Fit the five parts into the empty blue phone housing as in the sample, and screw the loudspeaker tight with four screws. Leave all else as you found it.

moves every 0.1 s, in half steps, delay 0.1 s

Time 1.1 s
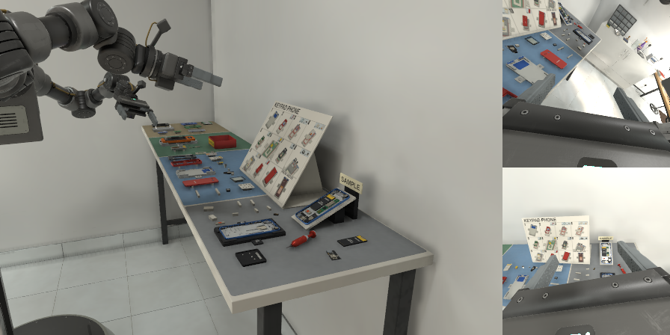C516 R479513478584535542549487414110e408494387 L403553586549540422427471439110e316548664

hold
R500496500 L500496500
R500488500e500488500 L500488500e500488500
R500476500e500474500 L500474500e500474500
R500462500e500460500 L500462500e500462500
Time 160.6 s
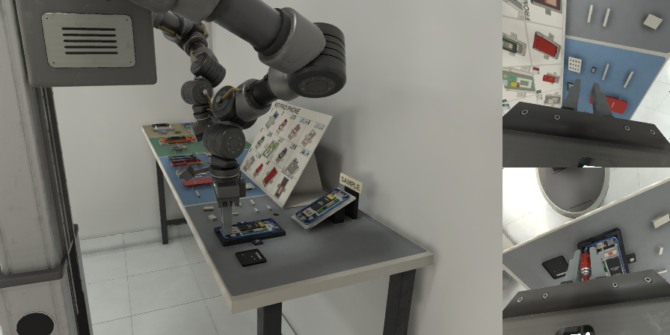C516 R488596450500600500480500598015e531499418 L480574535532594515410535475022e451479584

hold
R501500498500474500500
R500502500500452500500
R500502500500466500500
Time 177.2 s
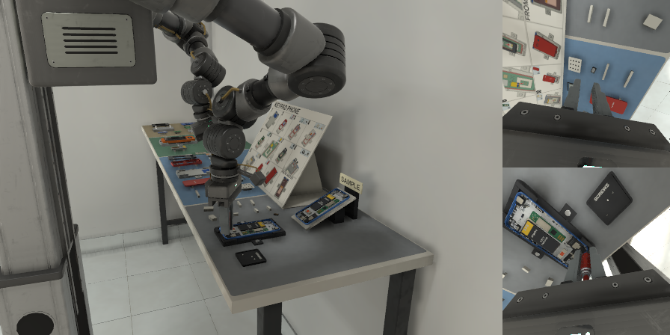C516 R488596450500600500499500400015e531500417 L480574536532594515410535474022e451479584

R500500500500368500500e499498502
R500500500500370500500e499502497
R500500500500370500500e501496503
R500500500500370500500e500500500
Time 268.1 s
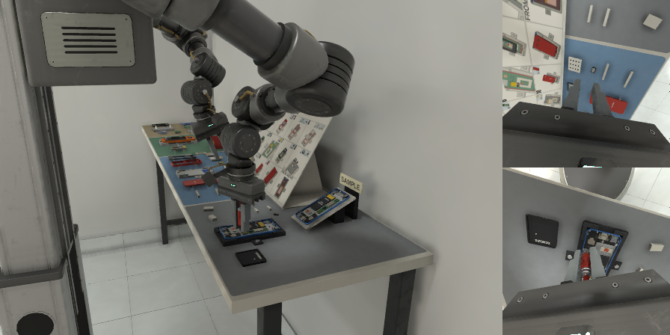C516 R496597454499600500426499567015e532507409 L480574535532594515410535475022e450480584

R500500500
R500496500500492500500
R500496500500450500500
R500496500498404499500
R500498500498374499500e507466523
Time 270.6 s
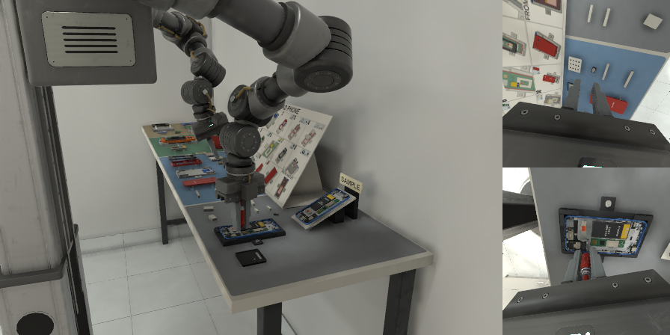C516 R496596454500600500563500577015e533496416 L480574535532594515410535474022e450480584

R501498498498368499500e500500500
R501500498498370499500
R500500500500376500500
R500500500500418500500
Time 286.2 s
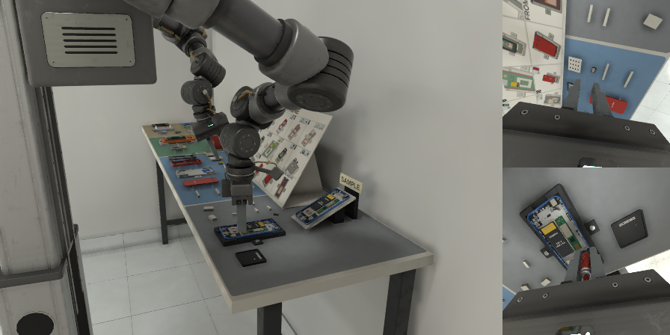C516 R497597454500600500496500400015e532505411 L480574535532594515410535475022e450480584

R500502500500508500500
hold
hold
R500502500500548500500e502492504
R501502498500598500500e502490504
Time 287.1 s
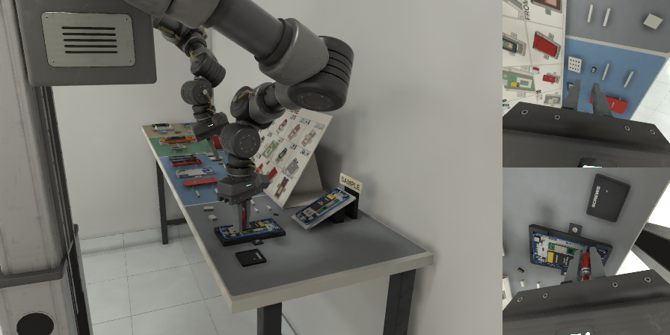C516 R497597454500600500419500441015e532504411 L480574535532594515410535474022e450480584

R500502500500632500500e501500498
R500502500502634501500e501500498
R500502500502632501500
R501502498500622500500
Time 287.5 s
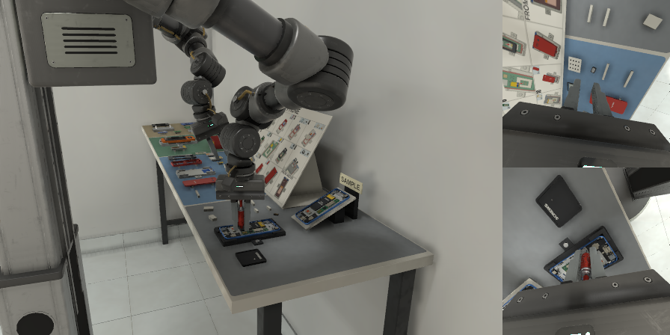C516 R497597454500600500403500526015e532505410 L480574535532594515410535475022e450480584

R501502498500582500500
R501502498500538500500
hold
hold
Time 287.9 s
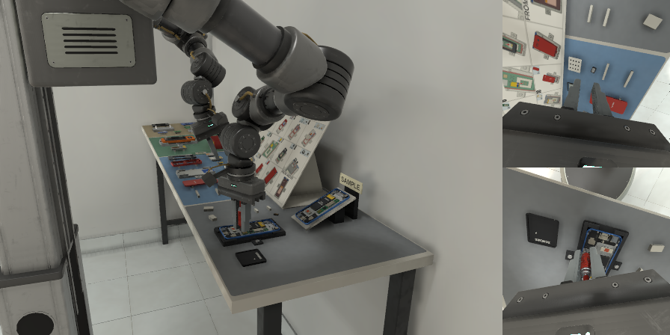C516 R497597454500600500426500568015e531508408 L480574535532594515410535475022e450480584

hold
R500498500e503488507
R500496500500490500500e508474514
R498496499500448500500e511460523
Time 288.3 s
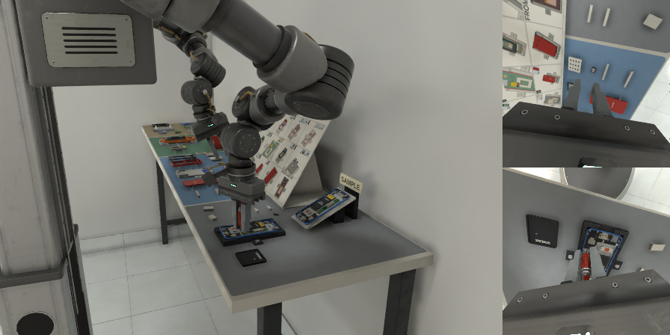C516 R497597454500600500425500566015e532506410 L480574535532594515410535475022e450480584

R500496500500404500500
R500498500500378500500
R500498500500370500500
R498500499500368500500
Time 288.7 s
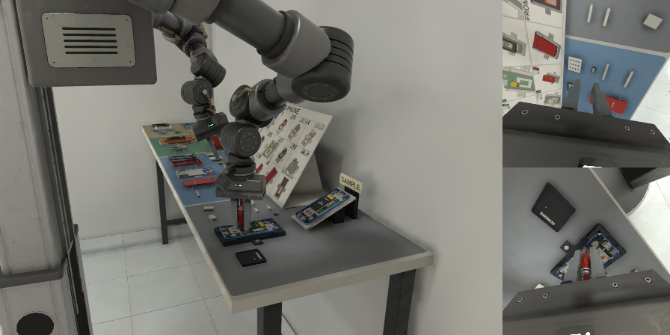C516 R496596454500600500400500499015e533499414 L480574536532594515410535475022e450480584

R501500498498368499500e501476517
R500500500498370499500e499496506
R502498501500368500500e500500500
R500500500500370500500e501500498
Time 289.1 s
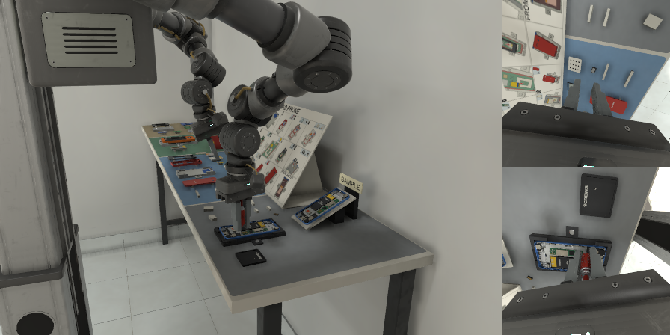C516 R497596454500600500438500422015e533497416 L480574536532594515410535475022e450480584

R500500500500368500500e500500500
R500500500500368500500e499498502
R500498500500370500500e499504497
R500498500500370500500
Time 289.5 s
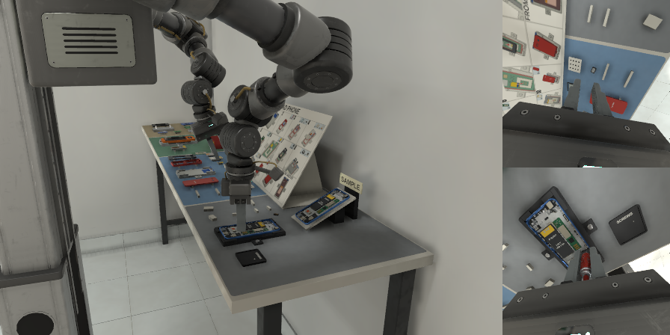C516 R497596454500600500522500402015e533497416 L480574535532594515410535475022e450480584

R500500500500368500500e500502500
R500500500500368500500e500500500
R498502499500368500500e498504499
R500500500500368500500e498504499
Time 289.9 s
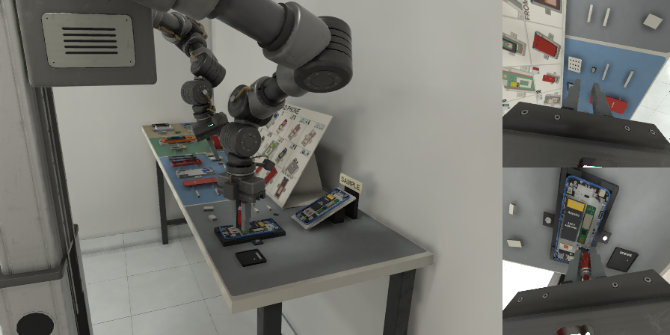C516 R496596454500600500590500456015e533497416 L480574535532594515410535475022e450480584

R500498500500368500500
R500498500500370500500e501500498
R500498500500370500500e500506496
R499502497500370500500e500506496
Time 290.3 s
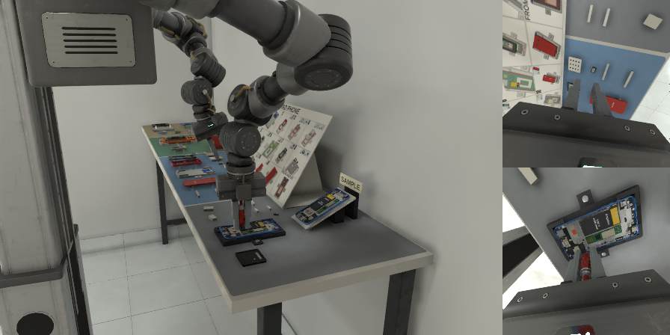C516 R496596454500600500591500542015e533497416 L480574536532594515410535474022e450480584

R501500498500368500500e499502497
R500500500500368500500
R498500499500368500500e499498502
R500500500500368500500
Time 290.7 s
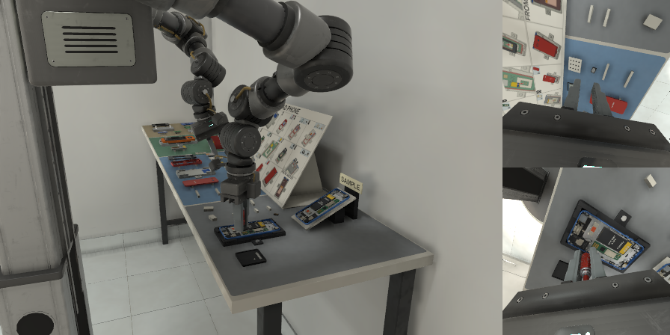C516 R497596454500600500524500597015e533496416 L480574535532594515410535474022e450480584

R499500497500376500500e500484512
R501498498500418500500
R500500500500464500500
R500502500500494500500
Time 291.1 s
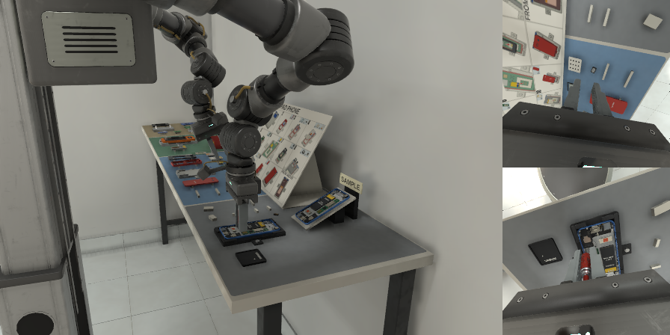C516 R497596454500600500466500594015e533493418 L480574535532594515410535475022e450480584

R500504500500510500500
R500504500500550500500
R500504500500594500500
R500502500500622500500
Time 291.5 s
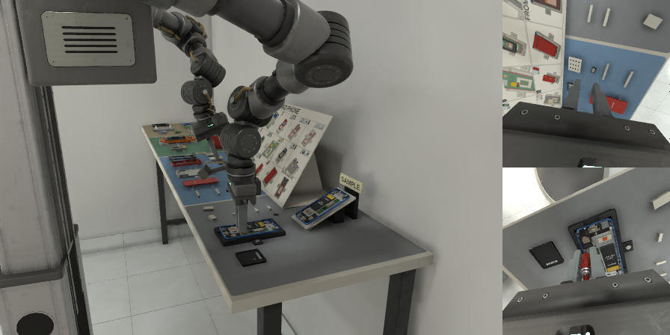C516 R497597454500600500496500600015e533496416 L480574535532594515410535475022e450480584

R498504499500632500500
R500504500500632500500e496532479
R498504499502632501500
R500504500502632501500
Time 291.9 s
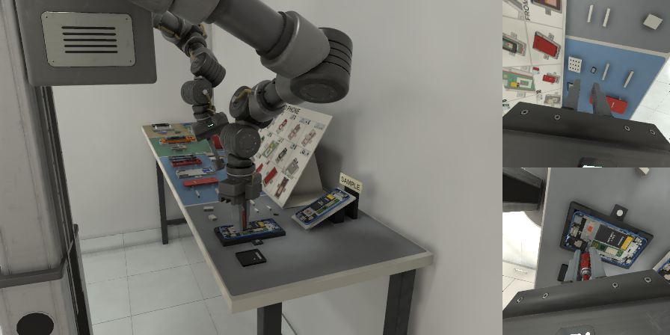C516 R497597454500600500574500567015e532502412 L480574535532594515410535475022e450480584

R500504500500634500500e496516491
R500504500500632500500e498502503
R500504500500632500500e499500502
R500504500500632500500e499500502
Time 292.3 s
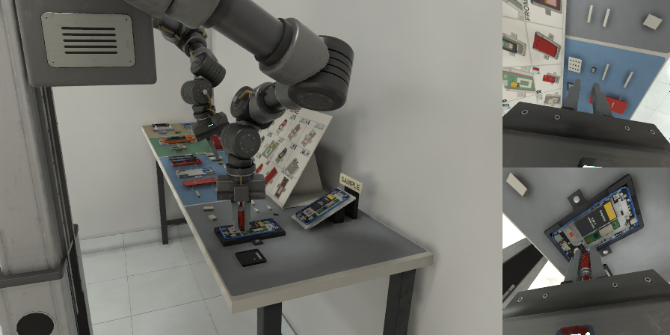C516 R497597454500600500599500483015e532504411 L480574535532594515410535475022e450480584

R501504498500632500500e498504499
R501504498500632500500e499500502
R501504498500630500500e498504499
R501504498500632500500e499500502
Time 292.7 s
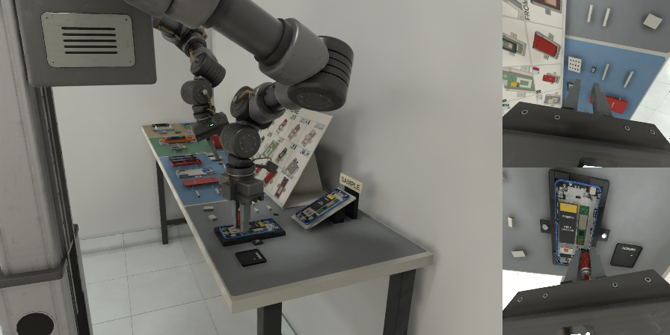C516 R497597454500600500549500413015e532504411 L480574535532594515410535475022e450480584

R501504498500632500500e498506499
R501504498500634500500e498504499
R501504498500632500500e498502499
R501504498500632500500e498504499
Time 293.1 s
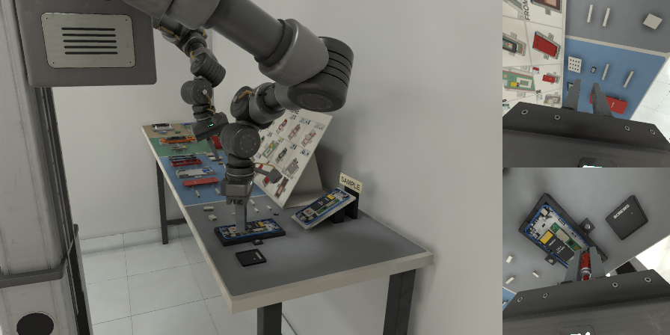C516 R497597454500600500463500407015e532505411 L480574535532594515410535475022e450480584

R501504498500632500500e499500502
R501504498500632500500e498504499
R501504498500632500500e500498500
R501504498500632500500e500500500
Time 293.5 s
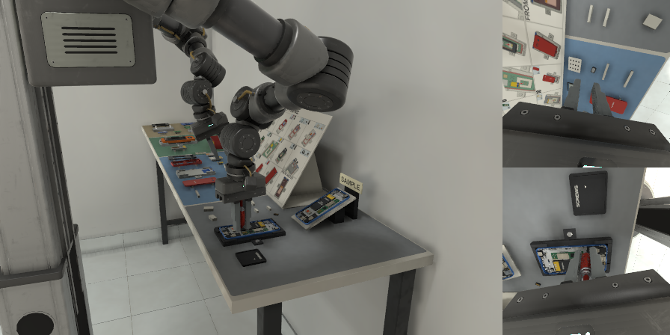C516 R497597454500600500404500471015e532505411 L480574535532594515410535475022e450480584

R499504497500632500500e501502498
R499504497500634500500
R499504497500624500500e493526484
R501504498502584501500
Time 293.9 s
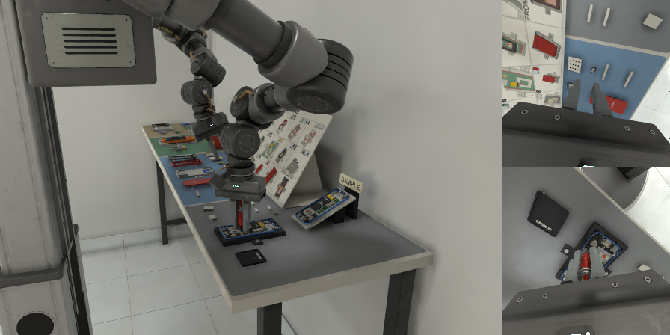C516 R496597454500600500416500555015e531507410 L480574536532594515410535475022e450480584

hold
R501504498500508500500
hold
hold
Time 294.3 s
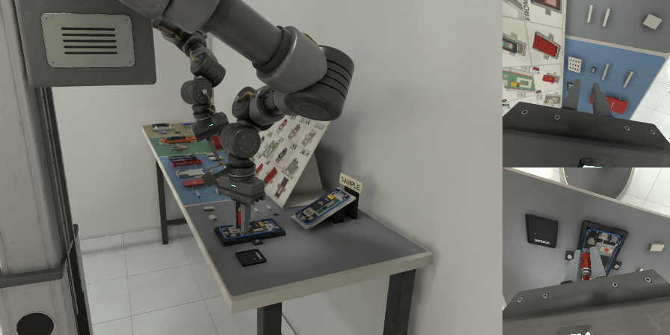C516 R496597454500600500426500567015e531508409 L480574535532594515410535475022e450480584

R501500498e502492504
R501496498500492500500e506478513
R501494498500450500500e510462522
R500496500500404500500
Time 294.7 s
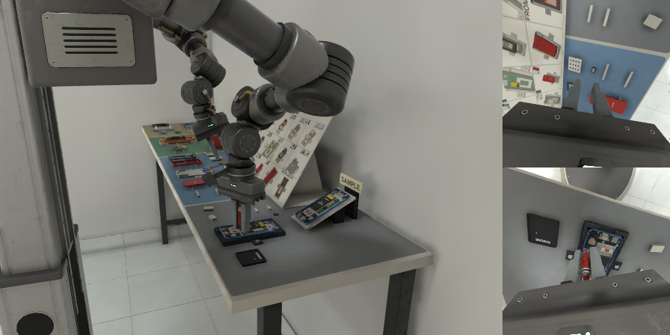C516 R497597454500600500419500558015e532504411 L480574535532594515410535475022e450480584

R500498500500376500500
R497500501500370500500
R500498500500370500500
R501500498498368499500
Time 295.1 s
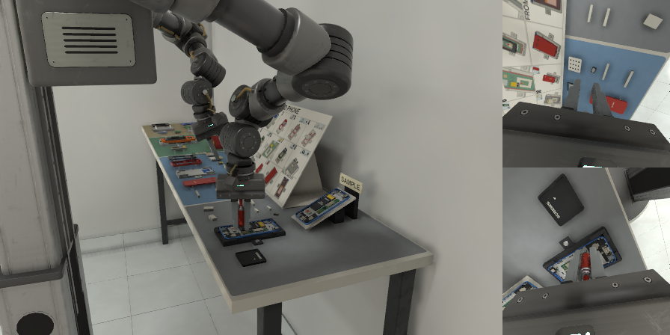C516 R497596454500600500403500477015e533498415 L480574535532594515410535475022e450480584

R500500500498368499500e500492507
R499500502500368500500
R500500500500370500500e500506496
R503498499500370500500e500500500
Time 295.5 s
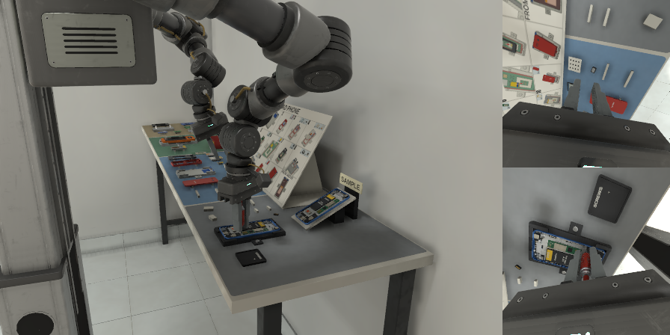C516 R497596454500600500457500410015e533496416 L480574536532594515410535475022e450480584

R501500498498370499500e499504497
R500500500500368500500e500500500
R497500501500368500500e500500500
R500500500500370500500e499504497
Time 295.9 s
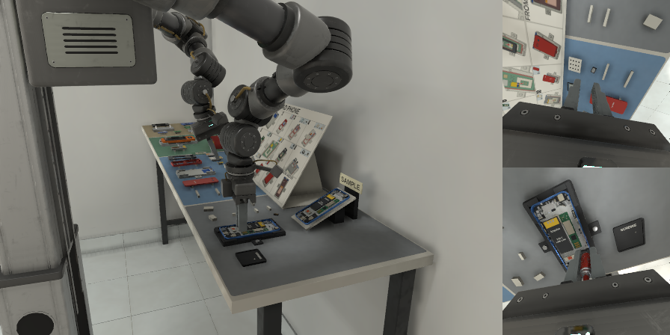C516 R496596454500600500543500410015e533497416 L480574535532594515410535475022e450480584

R500498500500368500500e499502497
R500500500500368500500e500500500
R500500500500368500500e500502500
R500500500500368500500e501496503
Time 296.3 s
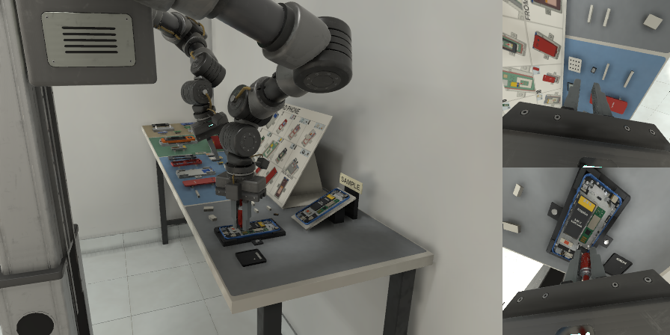C516 R497596454500600500597500477015e533497416 L480574535532594515410535475022e450480584

R498500499500368500500e501500498
R500498500500368500500e500498500
R499500497500370500500e501500498
R501500498500368500500e501500498
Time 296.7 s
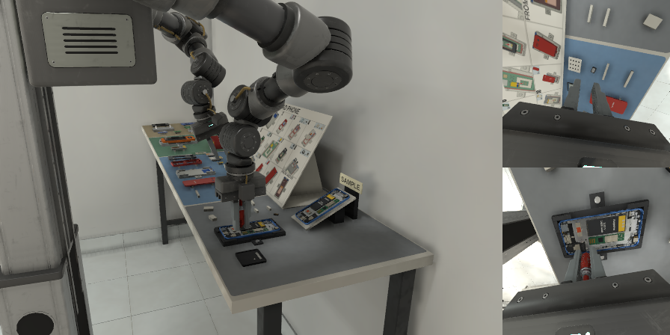C516 R497596454500600500579500562015e533496416 L480574535532594515410535474022e450480584

R498500499500370500500e499500502
R500500500500370500500
R500500500498368499500
R501500498498376499500
